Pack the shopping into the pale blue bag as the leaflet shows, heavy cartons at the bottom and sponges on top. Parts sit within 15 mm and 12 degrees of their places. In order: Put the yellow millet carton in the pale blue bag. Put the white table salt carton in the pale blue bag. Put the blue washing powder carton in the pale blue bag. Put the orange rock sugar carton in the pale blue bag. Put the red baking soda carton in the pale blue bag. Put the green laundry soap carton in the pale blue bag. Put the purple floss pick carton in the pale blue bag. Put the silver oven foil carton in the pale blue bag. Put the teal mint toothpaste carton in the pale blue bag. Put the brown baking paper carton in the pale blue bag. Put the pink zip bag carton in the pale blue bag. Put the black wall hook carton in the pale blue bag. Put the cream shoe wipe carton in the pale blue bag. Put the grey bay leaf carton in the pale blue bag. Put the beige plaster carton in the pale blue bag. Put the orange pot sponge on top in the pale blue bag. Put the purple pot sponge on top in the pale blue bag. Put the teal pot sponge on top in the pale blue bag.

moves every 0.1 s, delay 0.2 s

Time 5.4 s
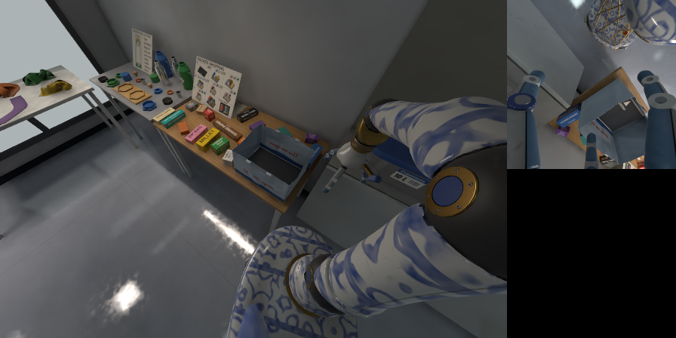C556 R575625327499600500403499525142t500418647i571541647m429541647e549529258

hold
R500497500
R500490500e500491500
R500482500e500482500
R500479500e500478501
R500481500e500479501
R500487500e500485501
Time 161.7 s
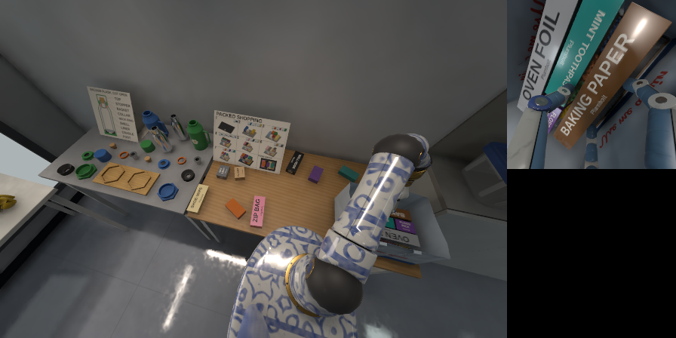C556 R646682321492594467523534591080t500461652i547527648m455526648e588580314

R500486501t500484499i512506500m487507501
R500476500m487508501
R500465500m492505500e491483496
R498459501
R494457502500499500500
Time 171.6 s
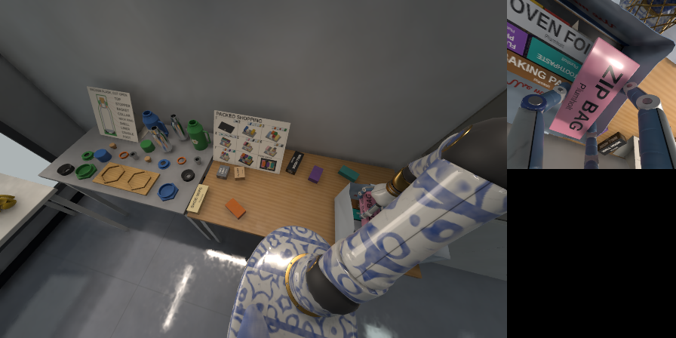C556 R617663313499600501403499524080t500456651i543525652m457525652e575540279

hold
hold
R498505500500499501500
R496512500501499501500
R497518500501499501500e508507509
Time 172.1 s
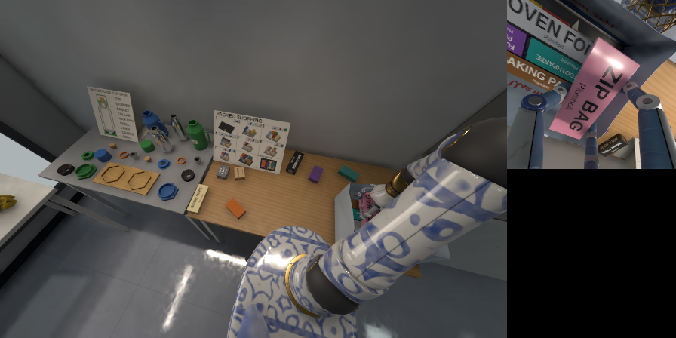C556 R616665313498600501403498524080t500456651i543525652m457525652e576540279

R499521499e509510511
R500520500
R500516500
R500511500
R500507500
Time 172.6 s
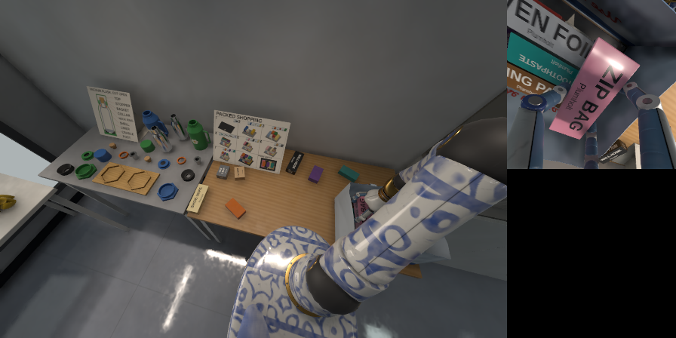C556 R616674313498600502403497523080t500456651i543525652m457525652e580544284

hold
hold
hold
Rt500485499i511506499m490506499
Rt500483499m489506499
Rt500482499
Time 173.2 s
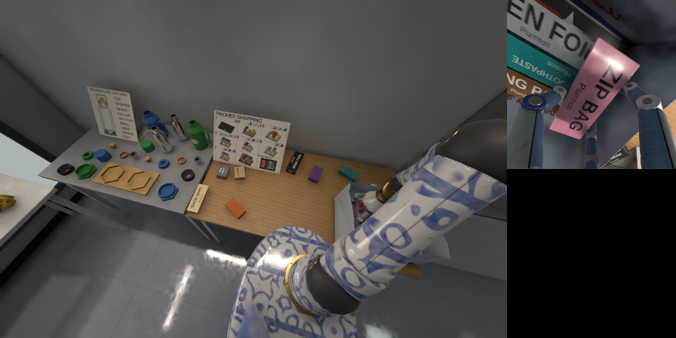C556 R616676313498600502403497523082t500454651i543526652m456525652e581545284

R500500500t500490497i507504498m494504498
Rt500497497i504502498m496503498
Rt500500498i504502498m496503498
Rt500505499i504502498m496502498
Rt500506499i503502498m498502498
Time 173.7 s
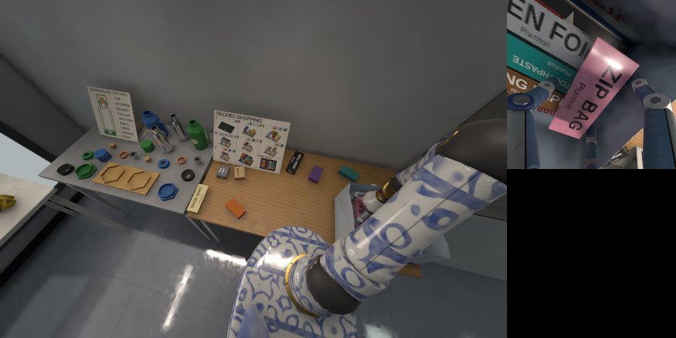C556 R616676313498600502403497523112t500438648i556532649m444532649e581545285

Ri502501498m499501498
Rt500504499
Rt500504499i499499499m501499499
Ri498499499m503498499
R500499500t500501500i497498499m504497499
R500493500
R500484499
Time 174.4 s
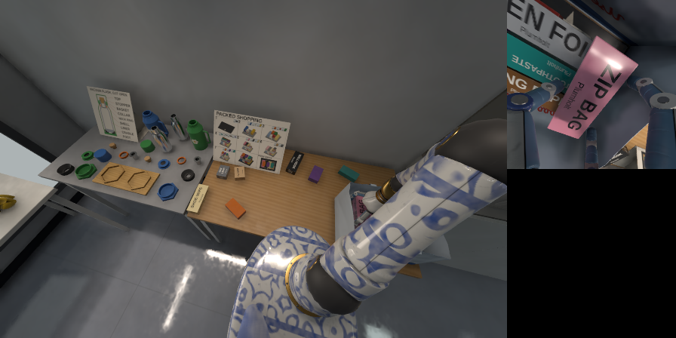C556 R616676313498600502403497523105t500447646i556532647m445532647e581545284

R500472499
R499464500500502500500
R496464501500507500500
R492471502499513501500
R487481502499521501500
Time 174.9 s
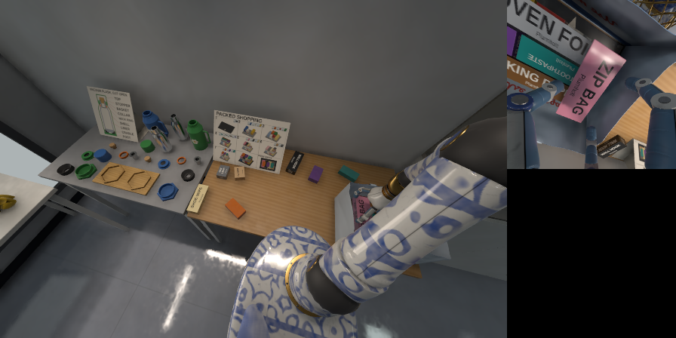C556 R615661313498600502404498528103t500446647i555531646m447530646e573538277

R483490503499528500500
R482496503499530500500
R482499504499531501500
R481500504499531501500
R481500504499531500500
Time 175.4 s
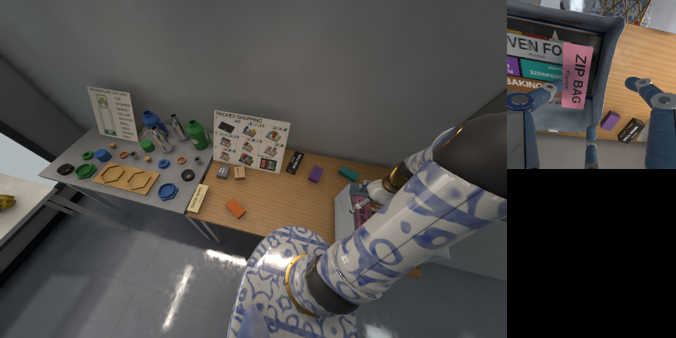C556 R607656314498600502428498570103t500446647i555531646m447530646e565535275

R481500503500531500500
R482500503500531500500
R482500503499531500500
R482500504499531500500
R482500503500531500500
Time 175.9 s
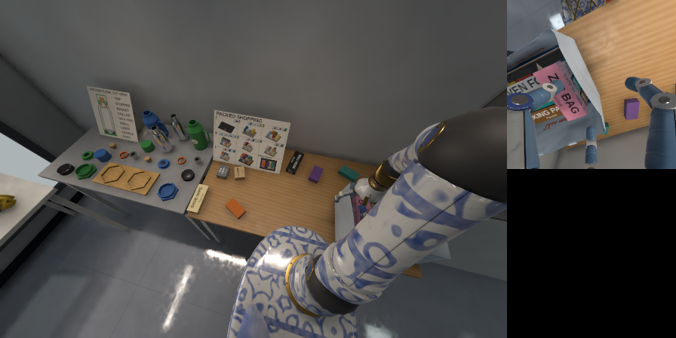C556 R598656316499600501473498596103t500446647i555531646m447530646e559534275

R482500503500532500500
R481500504500532500500
R481501504500531500500
R482503503500531500500
R482505503500531501500
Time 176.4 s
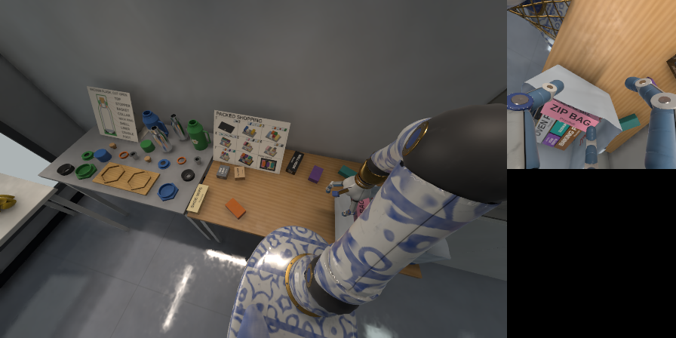C556 R588656318500600501531499595103t500446647i555531646m447530646e553533274

R482510504500531501500e490502510
R482514504500531500500
R481520503500531500500
R481524503500531500500
R482527503500531500500
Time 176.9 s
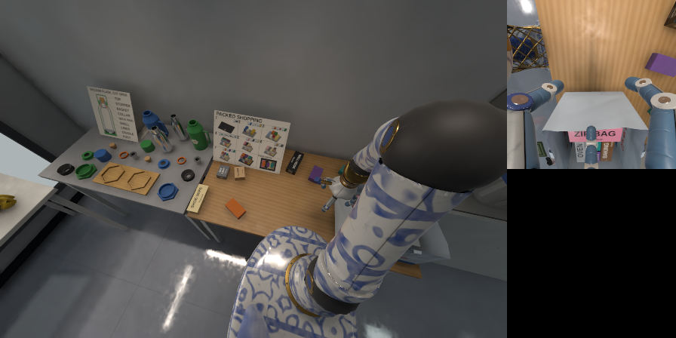C556 R577663319500600500582500558103t500446647i555531646m447530646e549535280

R481528503500531500500
R481528503501531500500
R481528503501531500500
R481527503500530500500
R482527503500530500500
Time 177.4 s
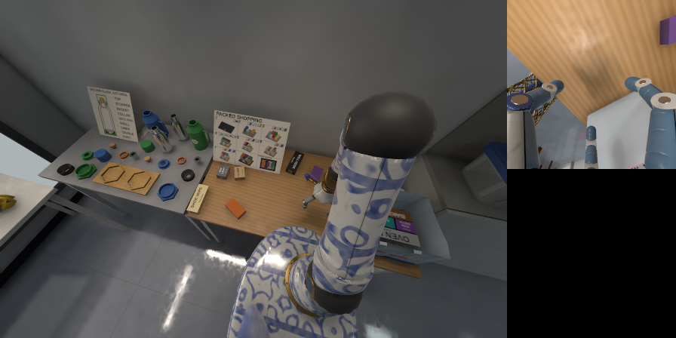C556 R568676321500600499600500508103t500446647i555531646m447530646e543542295

R483525503501528500500
R485522503501525500500
R489516502501519500500
R493510501501512500500
R496505500
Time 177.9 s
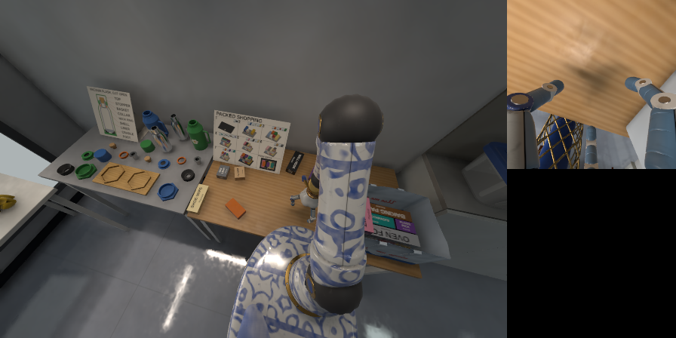C556 R559690322500600499591499458103t500446647i555531646m447530646e540550305

hold
hold
hold
B502501500
B510504500
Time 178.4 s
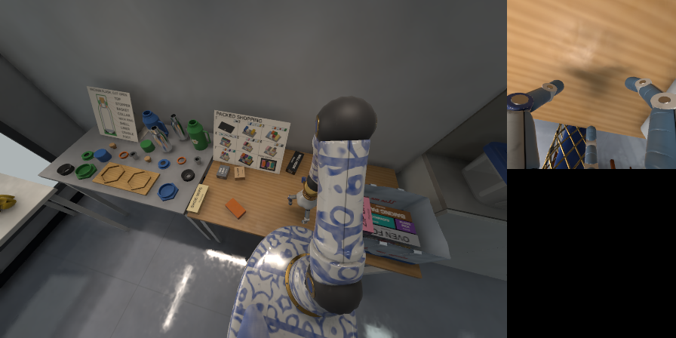C556 R557692323500600500588499452103t500446647i555531646m447530646e541551306

B520509500
B529514500
B534516500
B535516501
B532514501
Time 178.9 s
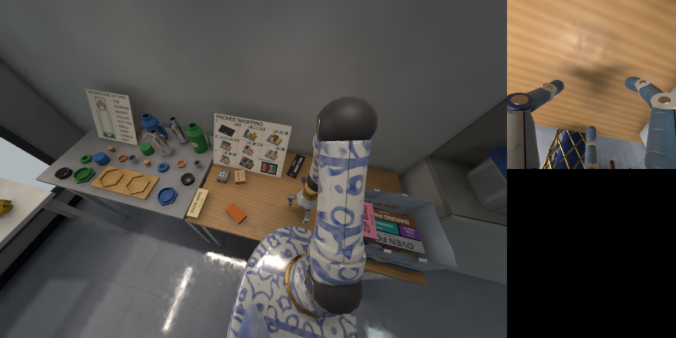C556 R557692323500600500588500452103t500446647i555531646m447530646e541551308

B525511500
B515507500
hold
hold
hold
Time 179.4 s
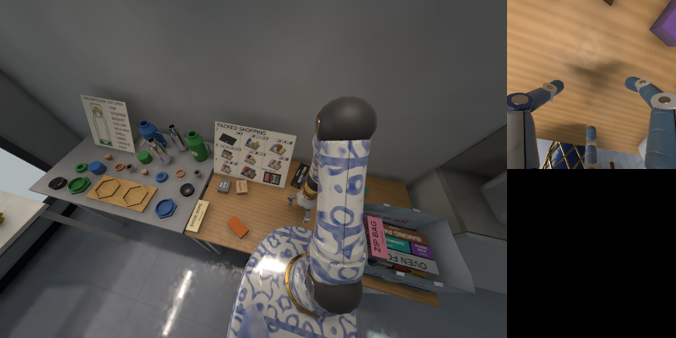C556 R557692322500600499588499452103t500446647i555531646m447530646e541551306

hold
hold
hold
R502495505
R503490513
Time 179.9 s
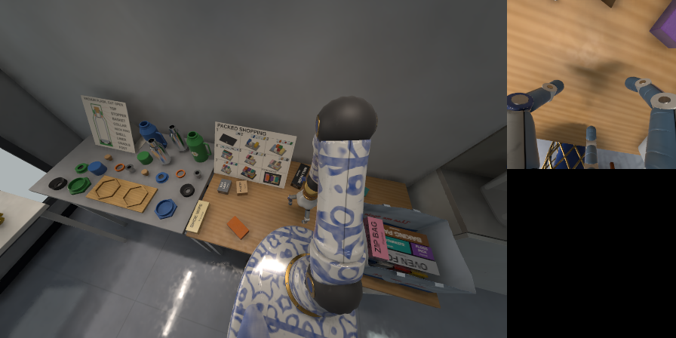C556 R557692323500600500588500452103t500446647i555531646m447530646e541551306

R506482522
R508476530
R510471536
R511468541
R511467542
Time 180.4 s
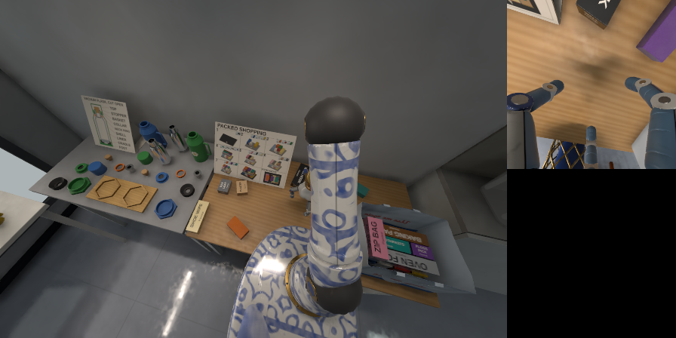C556 R561681335500600500588500452103t500446647i555531646m447530646e533550303

R512467542
R512466543
R511467543
R511467543
R511468541
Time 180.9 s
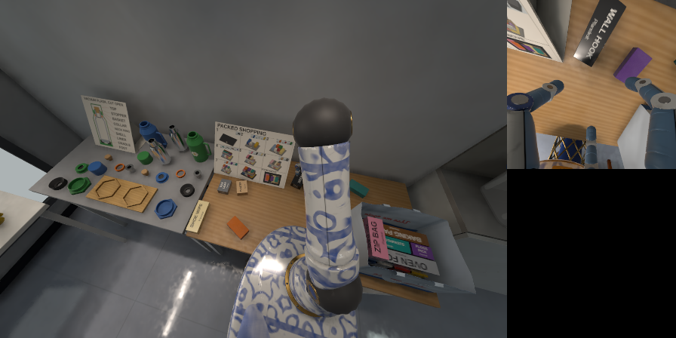C556 R566665356500600499588500452103t500446647i555531646m447530646e531551304

R510477536
R508489528
R505510518
R503529510
R501543505
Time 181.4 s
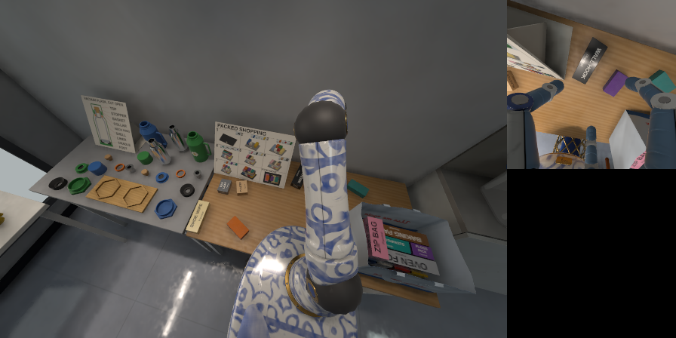C556 R570654374500600499588500452103t500446647i555531646m447530646e534558311

R500551501
R500554499
R500551499
R500541500
R500530500
